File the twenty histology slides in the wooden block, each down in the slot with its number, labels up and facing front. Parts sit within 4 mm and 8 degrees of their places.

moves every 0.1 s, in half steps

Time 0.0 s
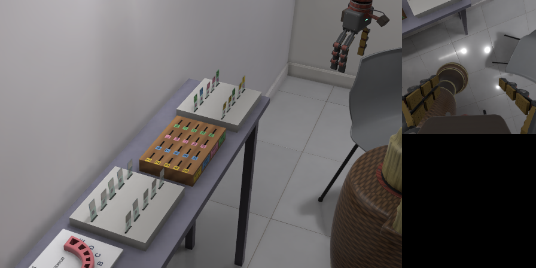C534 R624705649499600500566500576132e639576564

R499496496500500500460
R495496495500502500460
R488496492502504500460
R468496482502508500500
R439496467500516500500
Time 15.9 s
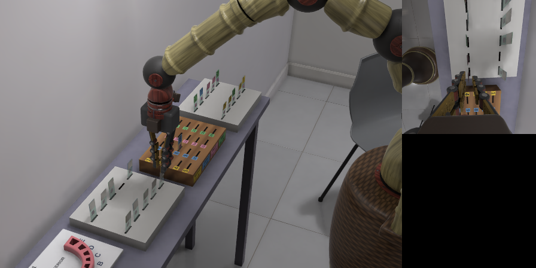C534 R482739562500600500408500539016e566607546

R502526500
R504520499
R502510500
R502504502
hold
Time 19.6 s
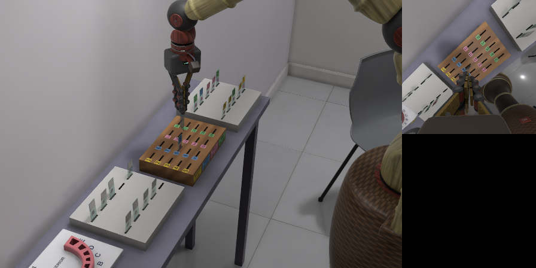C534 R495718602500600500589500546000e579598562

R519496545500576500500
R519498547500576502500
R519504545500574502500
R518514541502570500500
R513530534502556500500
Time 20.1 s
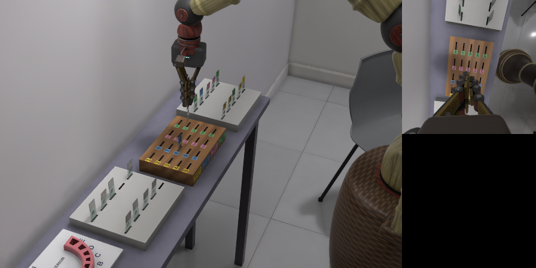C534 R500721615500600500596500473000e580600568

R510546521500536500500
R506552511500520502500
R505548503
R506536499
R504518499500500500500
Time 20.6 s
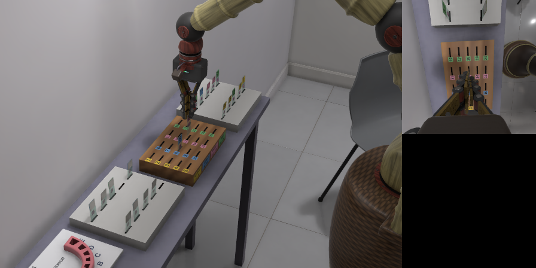C534 R501734617500600500592500460000e576605572

R504504499
hold
hold
R502498502
hold
R502500502
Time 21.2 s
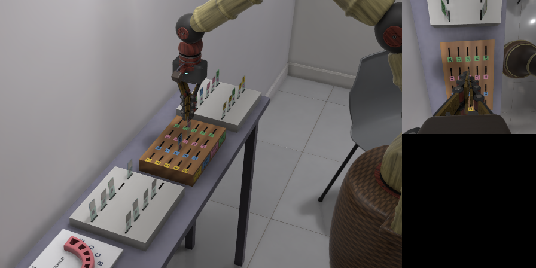C534 R501735617500600500592500460000e576606572

R502502502
R503506504
R503506504
R502506502
R504506499
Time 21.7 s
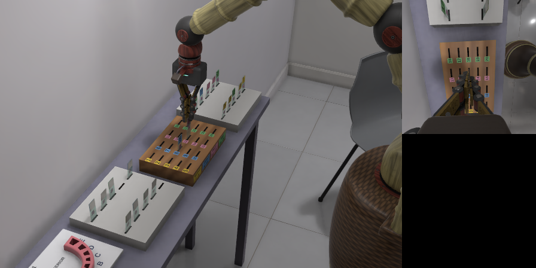C534 R500737618500600500592500460000e575608573

R504506499
R504506499
R502508500
R502508500
R504508499
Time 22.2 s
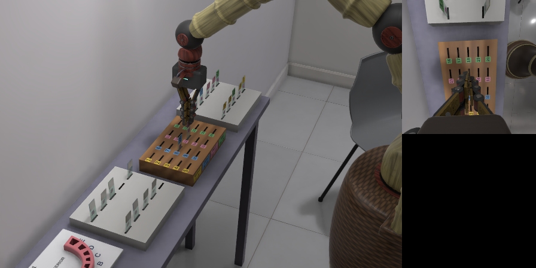C534 R500740618500600500592500460000e574609573

R504506499
R504508499
R504508499
R504508501
R502506502
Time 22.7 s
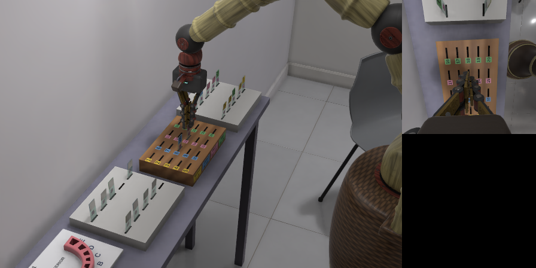C534 R501743618500600500592500460000e573610574

R502504500
R502504500
hold
R504500499
hold
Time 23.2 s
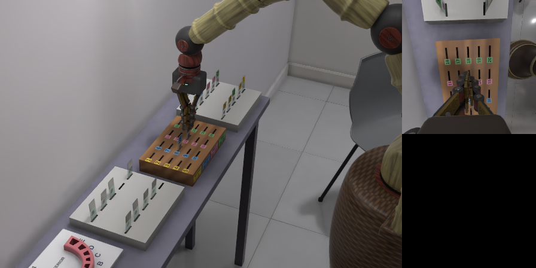C534 R500744618500600500592500460000e573611574

hold
R502496500
hold
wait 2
R504496501500500502510
hold
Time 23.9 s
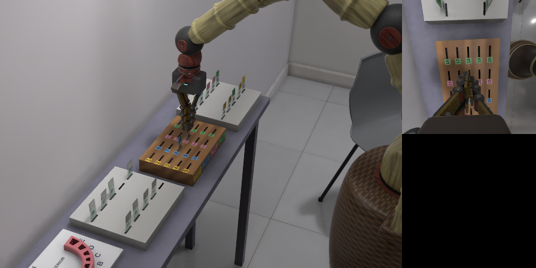C534 R500744618500600500592500460000e573611574

R502496500500500500500
R502496500
hold
hold
R504494499
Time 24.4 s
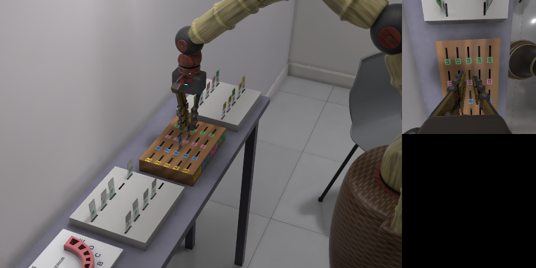C534 R500744618500600500592500460016e573611574

R504486499
R504474499
R501454496
R497446484
R490458459
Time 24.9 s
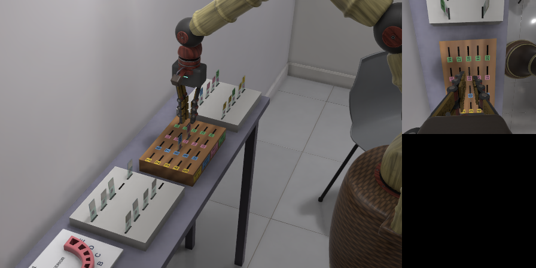C534 R500736616500600500592500460016e575607572

R481478432
R470492408
R465496393
R464498387
R466498384
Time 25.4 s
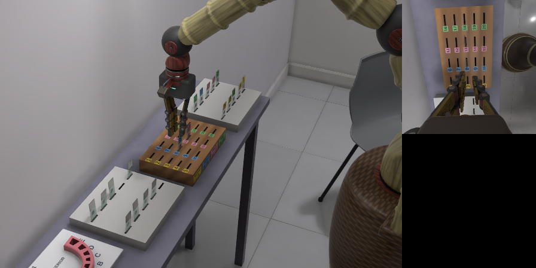C534 R491733591500600501592500460016e572604559

R466496384
R464498387
R465500389
R468506394
R473512411
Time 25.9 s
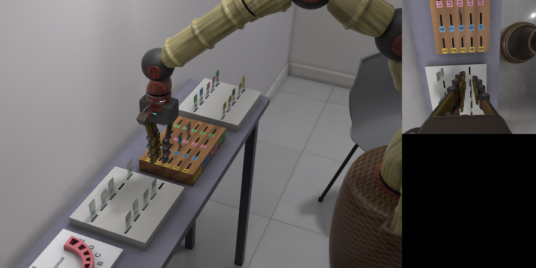C534 R481734560501600501592500460016e567606545

R482514436
R491510465
R498502488
hold
hold
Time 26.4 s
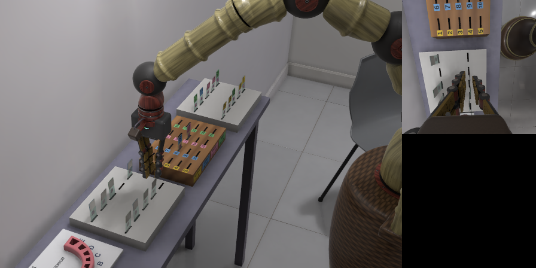C534 R478737551500600500592500460016e564608541

hold
hold
R502506500
R502514500
R502522500
